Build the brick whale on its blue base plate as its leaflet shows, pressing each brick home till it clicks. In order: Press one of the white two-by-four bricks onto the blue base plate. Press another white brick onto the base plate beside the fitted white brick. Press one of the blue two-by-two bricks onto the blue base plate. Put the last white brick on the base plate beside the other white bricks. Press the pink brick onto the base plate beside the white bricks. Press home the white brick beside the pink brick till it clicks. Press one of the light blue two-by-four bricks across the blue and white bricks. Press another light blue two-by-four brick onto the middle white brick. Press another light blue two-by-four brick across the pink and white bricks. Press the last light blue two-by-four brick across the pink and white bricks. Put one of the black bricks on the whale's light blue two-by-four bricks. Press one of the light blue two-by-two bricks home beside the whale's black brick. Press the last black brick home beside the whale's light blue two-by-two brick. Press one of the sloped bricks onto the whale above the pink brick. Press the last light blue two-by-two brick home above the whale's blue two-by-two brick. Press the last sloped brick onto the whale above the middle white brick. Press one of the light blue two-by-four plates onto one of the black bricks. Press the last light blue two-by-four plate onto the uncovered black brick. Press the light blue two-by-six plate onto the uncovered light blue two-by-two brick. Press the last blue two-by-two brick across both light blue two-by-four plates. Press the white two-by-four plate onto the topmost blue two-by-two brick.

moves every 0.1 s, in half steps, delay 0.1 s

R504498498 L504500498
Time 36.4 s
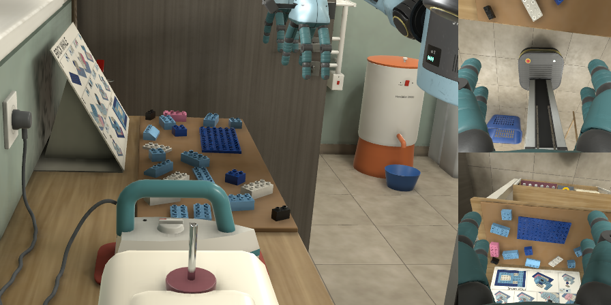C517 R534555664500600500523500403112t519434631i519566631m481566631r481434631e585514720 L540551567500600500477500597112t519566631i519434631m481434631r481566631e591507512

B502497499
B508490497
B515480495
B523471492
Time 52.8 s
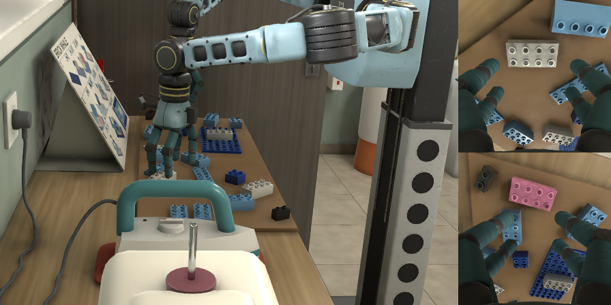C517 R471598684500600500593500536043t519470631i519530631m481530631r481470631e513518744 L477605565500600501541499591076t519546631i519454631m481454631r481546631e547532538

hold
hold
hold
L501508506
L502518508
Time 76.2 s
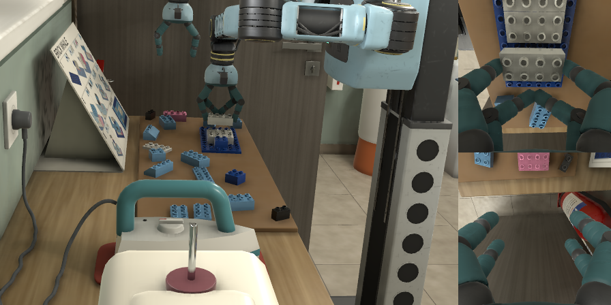C517 R466572709500600500400500491076t518454631i519546631m481546631r481454631e524521759 L498603661500600500400500492056t518534630i519461631m481495624r481506624e519532588

L500526496
L503524496
L503518496
L503514496
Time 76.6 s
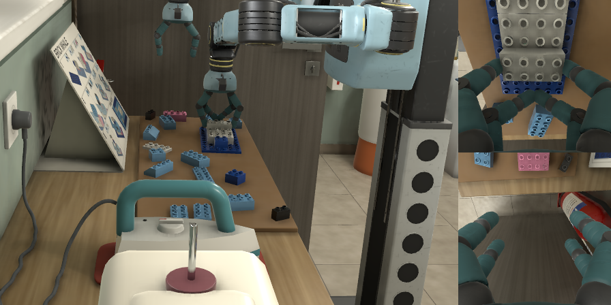C517 R466572709500600500400500491076t518454631i519546631m481546631r481454631e524521759 L498608660500600500400500492056t518534630i519461631m481495624r481506624e519534588

L501510497
L501510497
L502508499
hold
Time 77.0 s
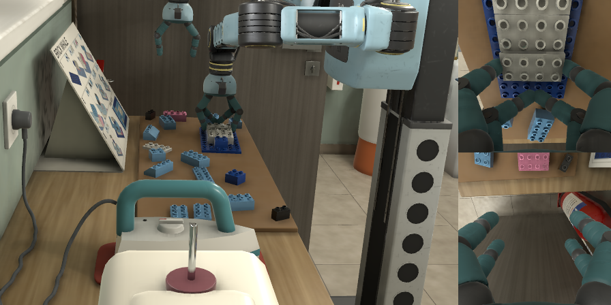C517 R466572709500600500400500491076t518454631i519546631m481546631r481454631e524521759 L498610660500600500400500492056t518534630i519461631m481495624r481506624e519535588

hold
hold
L503510496
L503520496
L503526496
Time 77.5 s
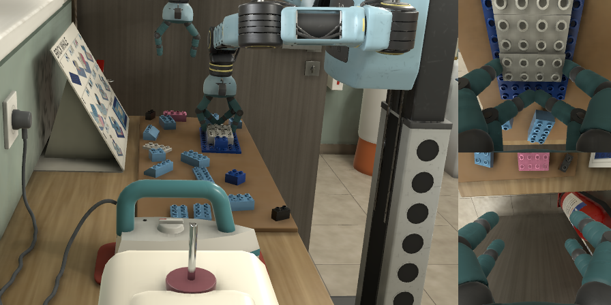C517 R466572709500600500400500491076t518454631i519546631m481546631r481454631e524521759 L498610660500600500400500492056t518534630i519461631m481495624r481506624e519536589

L502530499
L502528499
L501524497
L501514497
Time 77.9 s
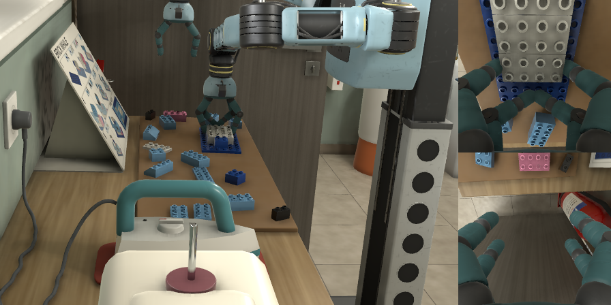C517 R466571709500600500400500491076t518454631i519546631m481546631r481454631e524521759 L498611660500600499400500492056t518534630i519461631m481495624r481506624e519536589

L503502496
L504500498
hold
R503496496
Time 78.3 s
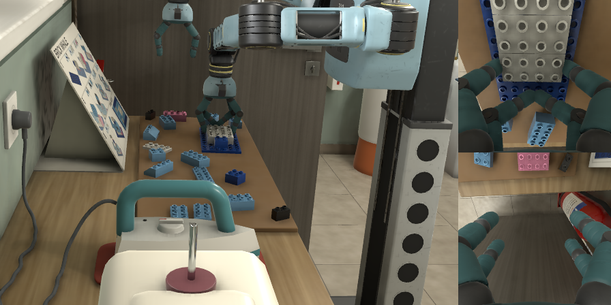C517 R466572709500600500400500491076t518454631i519546631m481546631r481454631e524521758 L498611660500600499400500492056t518533630i519461631m481495624r481506624e519536589

hold
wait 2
L502508499
L502514499
L502522499499502498500
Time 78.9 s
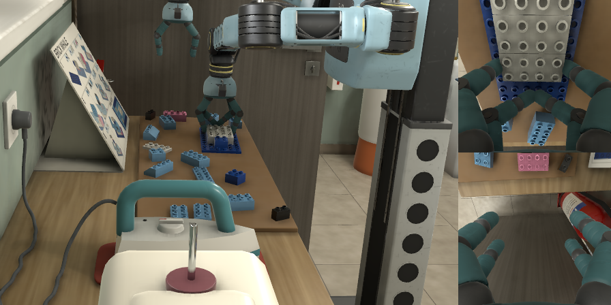C517 R466571709500600500400500491076t518454631i519546631m481546631r481454631e524521758 L498611660500600500400500492056t518534630i519461631m481495624r481506624e519536589

L502528499498502496500
L501528497498500496500
L503526496
L503514496502500499500
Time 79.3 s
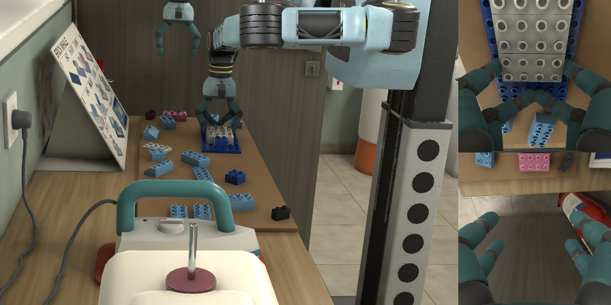C517 R466571709500600500400500491076t518454631i519546631m481546631r481454631e524521758 L498611660500600498400500492056t518533630i519461631m481495624r481506624e519537590

L503502496505500502500
L503500496
hold
hold
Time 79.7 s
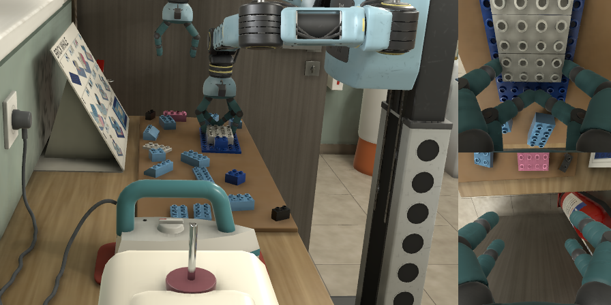C517 R466572709500600500400500491076t518454631i519546631m481546631r481454631e524521758 L498611660500600499400500492056t518533630i519461631m481495624r481506624e519536589

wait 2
Lt500476494i500538490m500511494r500489494
L504500498t500492499i500514499m500504498r500496498
Lt500501500i500499500m500499500r500501500
L504494498t500503500i500497500m500497500r500503500
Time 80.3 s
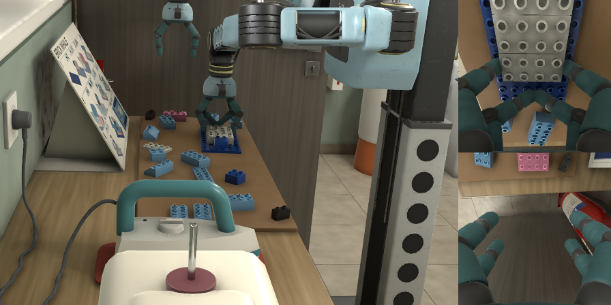C517 R466571709500600500400500491076t518454631i519546631m481546631r481454631e524521758 L498611660500600500400500492058t518534630i519460631m481494624r481506625e519536589

R504500494 L502470499t500504500i500495500m500495501r500505501
R504508485 L502442495t500516501i500484500m500469506r500531506
R507550468 L499414478500492500500t500515500m500466506r500533506e503454474
R509596454 L495404456500484500500t500508500i500492500m500469505r500530504e508446456
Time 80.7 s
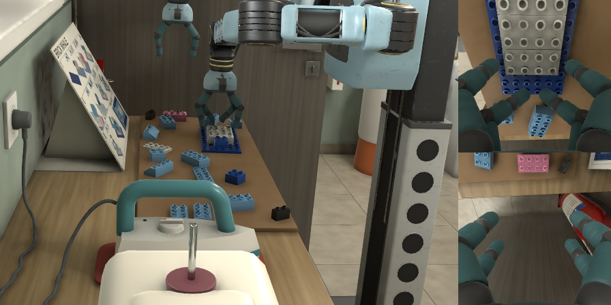C517 R466572707500600500400500491076t518454631i519546631m481546631r481454631e523521758 L498605660500600500400500492077t518544631i519451631m481480628r481520629e519534588

R512634446 L486426418500472500500t500498500i500502500m500482501r500518501
R511648444 L481458385500462500500i500508500m500491500
R511634453 L477490363499456498500i500508500m500495500r500505500
R510610464 L477508352499454498500
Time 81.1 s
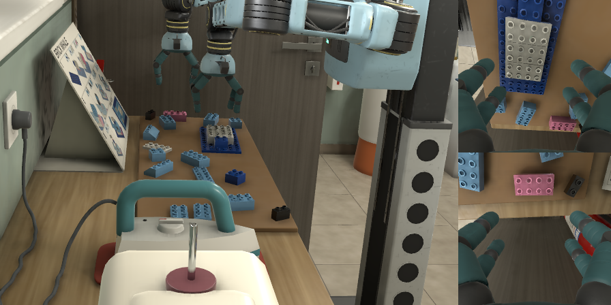C517 R467593699500600501400501491076t518454631i519546631m481546631r481454631e519526755 L495594647499600500403499476080t518546631i519450631m481456631r481544631e521527577

R508570479 L476520350499452498500r500502500
L477528352499452498500
R503512496 L477534352499452498500
L477538358500454500500
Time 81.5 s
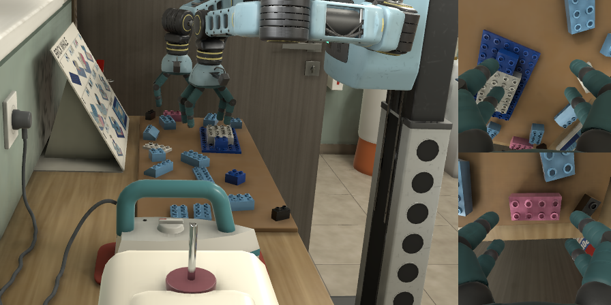C517 R468605696500600501400500491076t518454631i519546631m481546631r481454631e516532752 L491597622500600501413500451076t518546631i519454631m481455631r481546631e528528559

L481540381498460501500
L488540408498468501500
L493528443497480499500
hold
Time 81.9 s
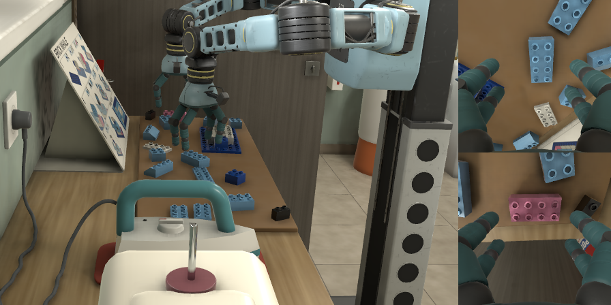C517 R467605695500600500400500491076t518454631i519546631m481546631r481454631e517532752 L487604603500600501426500433076t518546631i519454631m481455631r481546631e536531548

hold
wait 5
L501500502
hold
hold
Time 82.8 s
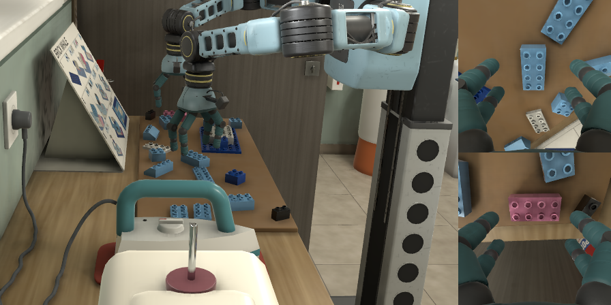C517 R467605696500600500400500491076t518454631i519546631m481546631r481454631e517532752 L487605601500600500428500431076t518546631i519454631m481455631r481546631e537531547

hold
R503508501
R503518501
R503528501
R503532501
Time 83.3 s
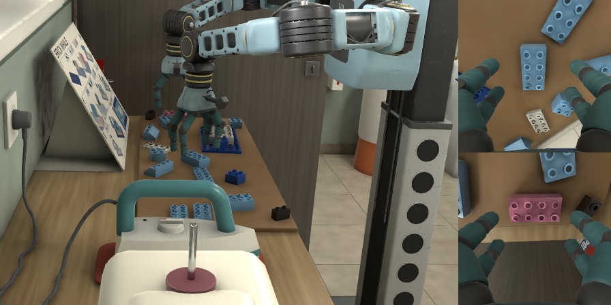C517 R467606696500600500400500491076t518454631i519546631m481546631r481454631e516532752 L487605602500600500428500431076t518546631i519454631m481455631r481546631e537532547

R503528501e494504496
R503520501
R502512499
hold
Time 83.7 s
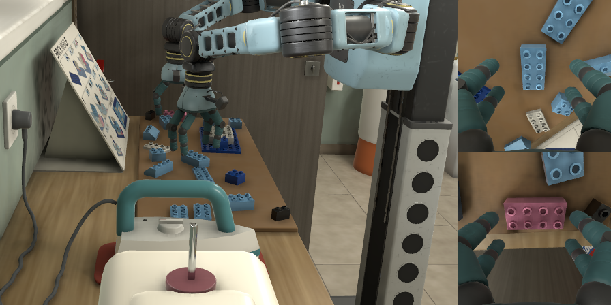C517 R468611696500600500400500491076t518454631i519546631m481546631r481454631e516533751 L487605602500600500428500431076t518546631i519454631m481455631r481546631e537531547

R502500499
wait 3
Rt500505500i500495500m500495500r500505500
Rt500511500i500489500m500489500r500511500
Rt500511500i500489500m500489500r500511500
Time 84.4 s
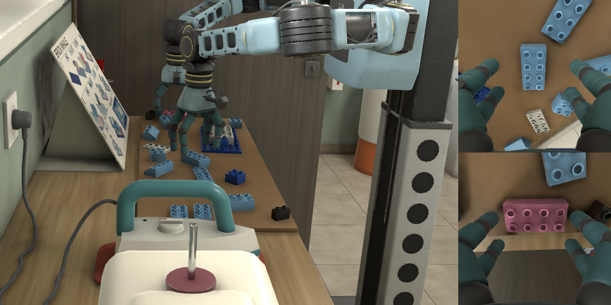C517 R468612696500600500400500491075t518454631i519546631m481545631r481455631e516533751 L487605602500600500428500431076t518546631i519454631m481455631r481546631e537531547

Rt500511500i500489500m500489500r500511500
Rt500499500i500501500m500488500r500512500
Rm500488500r500512500
Rt500506499i500490499m500493499r500507499
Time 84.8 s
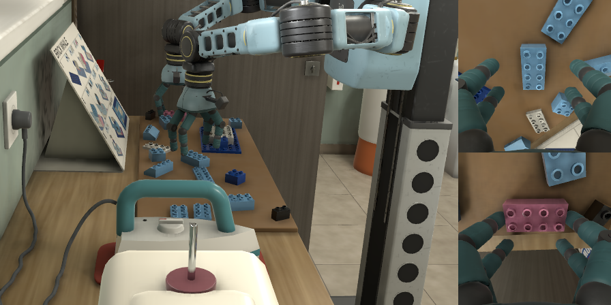C517 R468612696500600500400500491060t518463632i519539632m481533631r481467631e516533751 L487605602500600500428500431076t518546631i519454631m481455631r481546631e537531547

Rt500519496i500472494m500480493r500520493
Rt500529492i500458486m500469485r500532485
Rt500530491i500456484m500468484r500532484
Rt500533490i500452481m500476487r500523487
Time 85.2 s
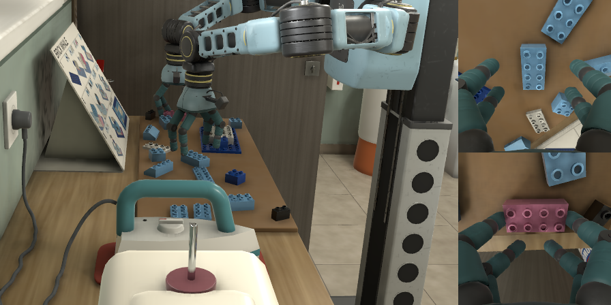C517 R468612696500600500400500491057t518465631i519538631m481513627r481487627e516533751 L487605602500600500428500431076t518546631i519454631m481455631r481546631e537531547

Rm500486493r500513493
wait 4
R502494499
R504472498
R510446493
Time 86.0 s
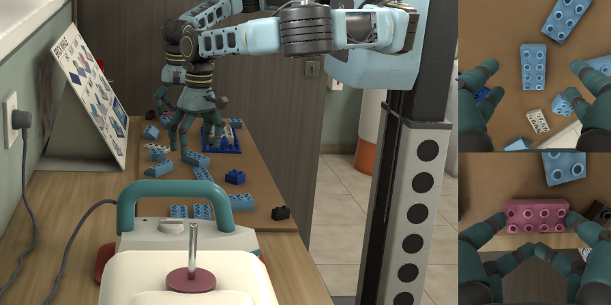C517 R468611696500600500400500491056t518465630i519538631m481505624r481494624e516533751 L487605602500600500428500431076t518546631i519454631m481455631r481546631e537531547

R534424473
R562418449
R588436425
R606462410
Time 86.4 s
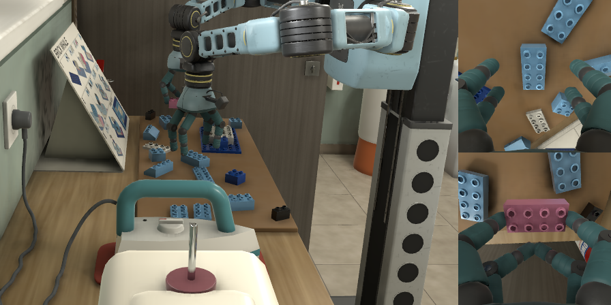C517 R473600691499600500400499491056t518466630i519538631m481505624r481494624e517530752 L487605602500600500428500431076t518546631i519454631m481455631r481546631e537531547

R616492403
R614514404e470494450
R598530418499502498500e470504450 Le497494504
R575536438 L503498501
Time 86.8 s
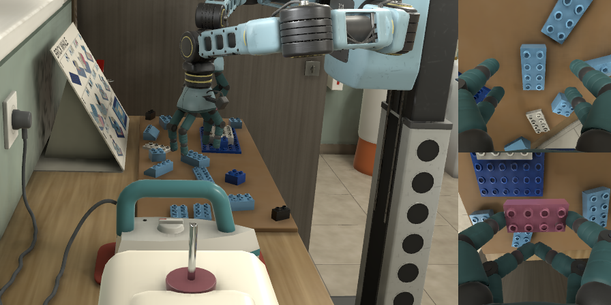C517 R491599675499600501400499491056t518466630i519538631m481505624r481494624e514528747 L487605601500600500428500431076t518546631i519454631m481455631r481546631e537532547

R548528462
hold
R511506495
hold
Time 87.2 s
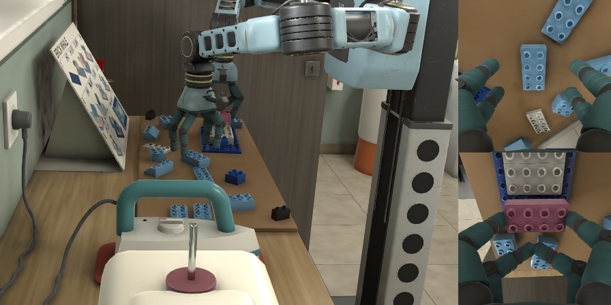C517 R498603669500600501400500492056t518466630i519538631m481505624r481494624e510529742 L487605602500600500428500431076t518546631i519454631m481455631r481546631e537531547

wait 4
R501500502
hold
hold
R501506502499500503500 Lt501489500i500512500m500512500r500488500
R504514503497500504500
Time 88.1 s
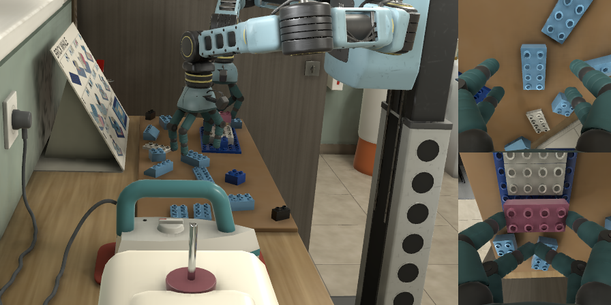C517 R498603669500600500400500492056t518466630i519538631m481505624r481494624e511529742 L487605602500600500428500431076t518546631i519454631m481455631r481546631e537531547

R504520503497500504500 Lt500489500i500512500m500512500r500488500
R504522503 Lt500498500i500504500m500504500r500496500
R502520499499500503500 Lt500488498i500518497m500518497r500482497
R501518497 Lt500496499i500505499m500505499r500495499
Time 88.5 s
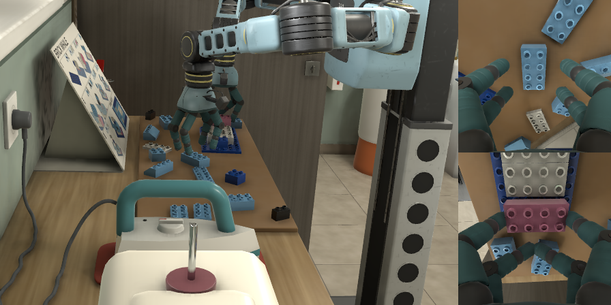C517 R499606669498600499400498492056t518466630i519538631m481505624r481494624e511530742 L487605602500600500428500431053t519535631i519465631m481466631r481534631e537531547

R501514497 Lt500485497i500521495m500521495r500479495
R502510499 Lt500501501i500496501m500496501r500504501
R503508501
R503508501
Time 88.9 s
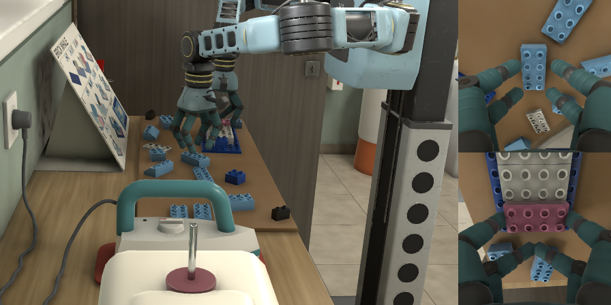C517 R498609669498600499400497492056t518466630i519538631m481505624r481494624e510532742 L487605602500600500428500431028t519524630i519480629m481480629r481520629e537531547

R503506501
Lt500501500
hold
hold
R504498500
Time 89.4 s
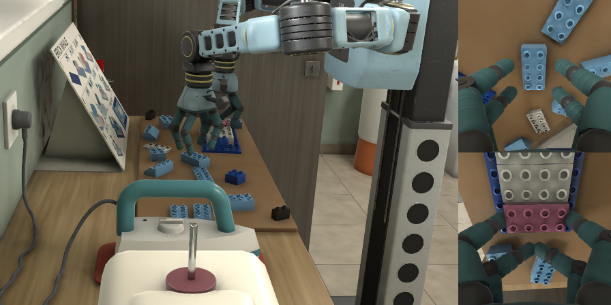C517 R498610669498600499400498492056t518466630i519538631m481505624r481494624e510532742 L487605602500600500428500431043t519530631i519470631m481471631r481530631e537531547

R504494498
hold
R502498499
R503502501
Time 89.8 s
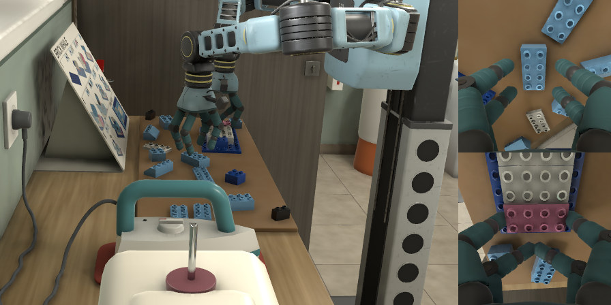C517 R499609668498600499400498492056t518466630i519538631m481505624r481494624e510532742 L487605602500600500428500431043t519530631i519470631m481471631r481530631e537531547

R503506501
hold
hold
hold
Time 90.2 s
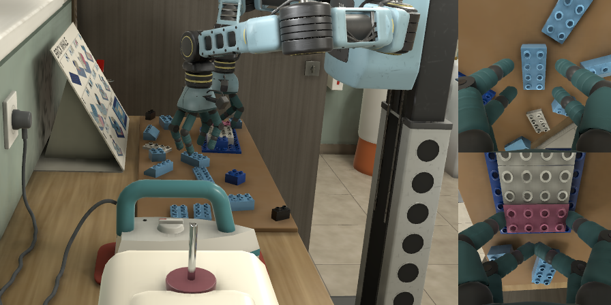C517 R499610668498600499400497492056t518466630i519538631m481505624r481494624e510532742 L487605602500600500428500431043t519530631i519470631m481471631r481530631e537531547

R502512499 L503508501
R502520499 L504518500501498502500
R503526501 L504528498
R501530502 L502534499
R500528500 L499532498
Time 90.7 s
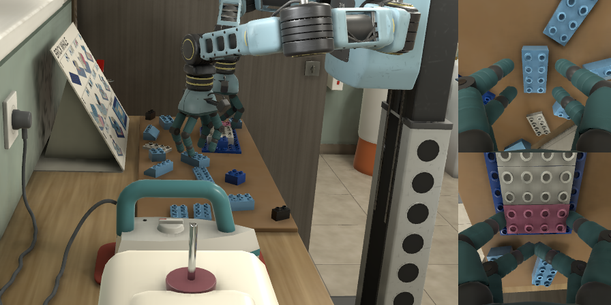C517 R499611668497600498400497492056t518466630i519539631m481505624r481494624e510533742 L488607602500600500428500431043t519530631i519470631m481471631r481530631e537532547

R500524500 L498524501
R500514500 L498514501
R500502500
R500500500 L499502498
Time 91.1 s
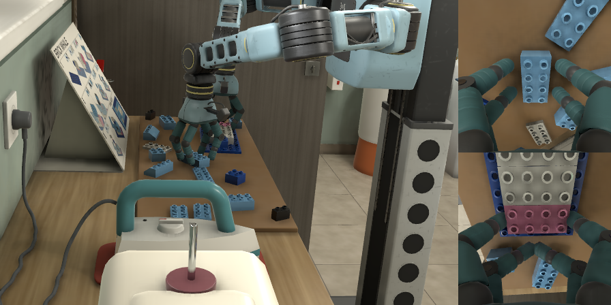C517 R499611668498600497400498492056t518467630i519539631m481505624r481494624e510533742 L488612602499600500428500431043t519530631i519470631m481471631r481530631e536534548

hold
hold
hold
hold
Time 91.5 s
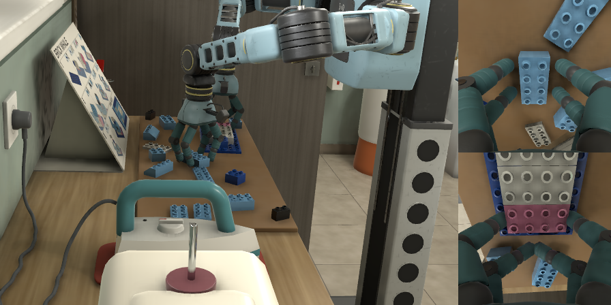C517 R499611668498600498400498492056t518466630i519539631m481505624r481494624e510533742 L487612601499600500428500430043t519530631i519470631m481471631r481530631e537534547

R500500500t500524494i500462489m500490494r500511494
Rt500508499i500486499m500496498r500504498
R500498500t500499500i500501500m500501500r500499500
R500496500t500497500i500503500m500503500r500497500
R503486501t500496500i500505500m500505501r500495501
R503476501t500486501i500514500m500529506r500472506
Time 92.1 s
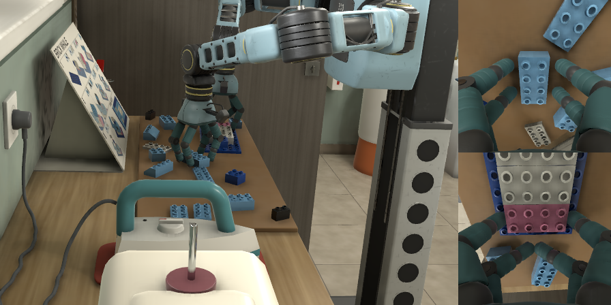C517 R499610668498600499400498492062t518463630i519542631m481507624r481492624e510533741 L487612601499600500428500430043t519530631i519470631m481471631r481530631e537534547

R503464501m500532507r500469507
R503460501t500494501i500506500m500529505r500471505
R502462499t500503500i500497500m500517502r500483502
R502470499i500492500m500509500r500491500
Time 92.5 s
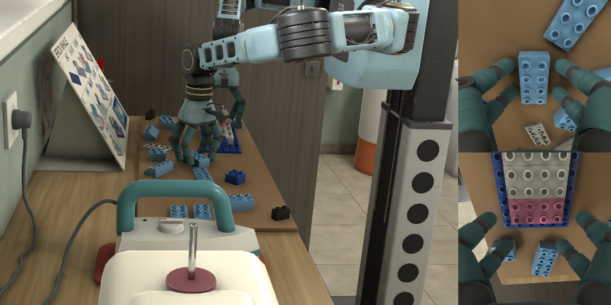C517 R499605668497600499400497492084t518452631i519552631m481537631r481463631e511531742 L487612601499600500428500430043t519530631i519470631m481471631r481530631e537534547

R502480499m500505500r500495500
hold
hold
Rm500501500
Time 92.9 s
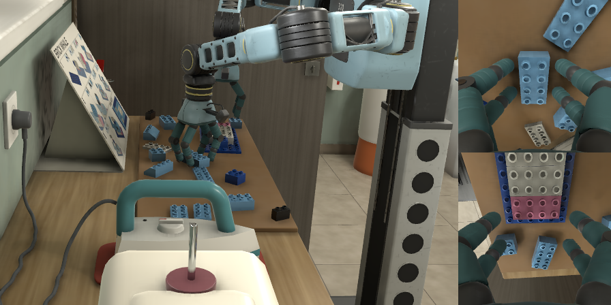C517 R499602668497600499400497492073t518456631i519545631m481543631r481457631e511529743 L487612601499600500428500430043t519530631i519470631m481471631r481530631e537534547

Ri500499500
hold
R501498502502502499500t500505500i500496500m500495500r500505500
R500496500503506496500i500496500
R498494496502516495500t500505500i500496500m500495500r500505500e495492489
R496494491501526497500t500505500i500495500m500495500r500505500
R492494488500538500500t500505500i500495500m500495500r500505500
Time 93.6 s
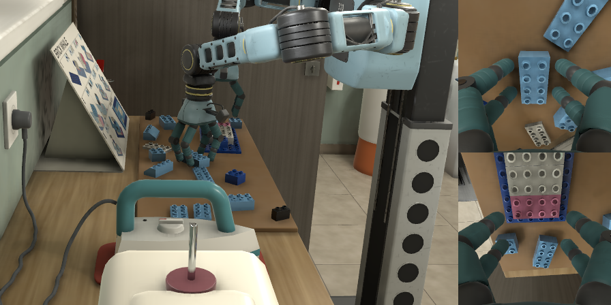C517 R499601668499600500400499495065t518461631i519542631m481539631r481460631e511529742 L487612601499600500428500430043t519530631i519470631m481471631r481530631e537534547

R491494486500548500500t500505500i500495500m500495500r500505500
R488494484500558500500t500505500i500495500m500495500r500505500
R487494482500566500500t500505500i500495500m500495500r500505500
R485496478500572500500t500505500i500495500m500495500r500505500
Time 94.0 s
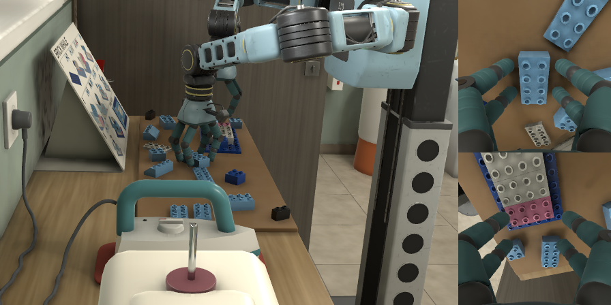C517 R497600666500600500402500521054t518466631i519536631m481534631r481466631e509528739 L487612601499600500428500430043t519530631i519470631m481471631r481530631e537533547

R484498476498578501500t500505500i500495500m500495500r500505500
R486500476498580501500t500505500i500495500m500495500r500505500
R484500476499580503500t500505500i500495500m500495500r500505500e491496471
R485502478501580502500t500505500i500495500m500495500r500505500
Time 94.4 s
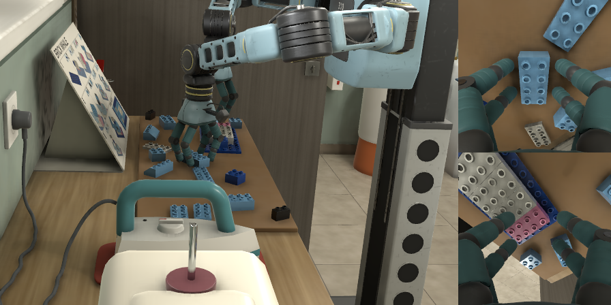C517 R494600662500600500420500560043t518472631i519531631m481529631r481471631e508529736 L487612601499600500428500430043t519530631i519470631m481471631r481530631e537533547

R485502478501578502500t500505500i500494500m500495500r500505500
R485502478500574500500t500505500i500494500m500495500r500505500
R486504480498568501500t500505500i500494500m500495500r500505500
R490506483498560501500t500505500i500494500m500495500r500505500
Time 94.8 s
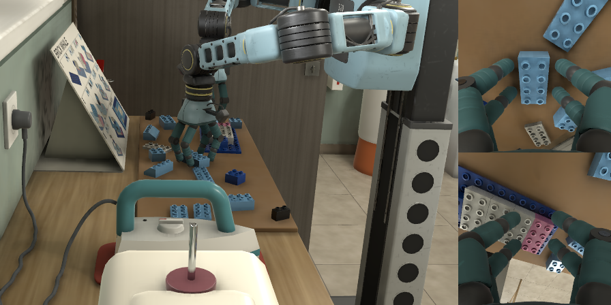C517 R492600659500600501449499586032t518477631i519526631m481524631r481476631e506528731 L487612601499600500428500430043t519530631i519470631m481471631r481530631e537534547

R491506486499552503500t500505500i500494500m500495500r500505500
R495506489501542502500t500505500i500494500m500495500r500505500
R496506491500530500500t500505500i500494500m500495500r500505500
R497506495500518500500t500505500i500494500m500495500r500505500
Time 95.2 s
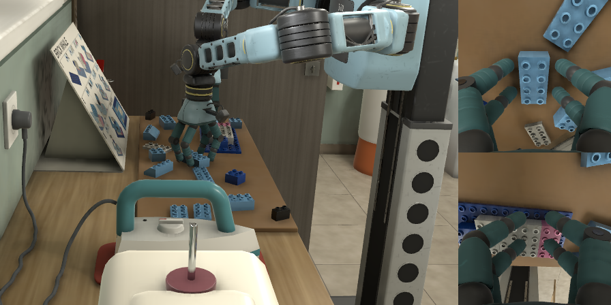C517 R489602656500600500484500599018t518484631i519519631m481518631r481482631e506529728 L487612601499600500428500430043t519530631i519470631m481471631r481530631e537534547

Rt500505500i500494500m500495500r500505500
Rt500505500i500494500m500495500r500505500
Rt500505500i500494500m500495500r500505500
Rt500505500i500494500m500495500r500505500
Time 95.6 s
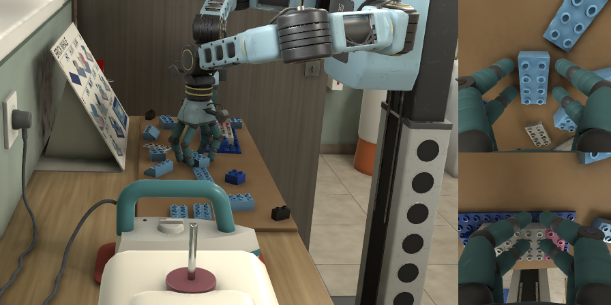C517 R489602655500600500492500600006t518490631i519512631m481513631r481487631e505530727 L487612601499600500428500430043t519530631i519470631m481471631r481530631e537534547

Rt500504500i500494500m500495500r500505500
R501500502t500503500m500495500r500505500
R501506502t500503498i500494497m500496498r500504498
R502512499t500505498i500493497m500495498r500505498
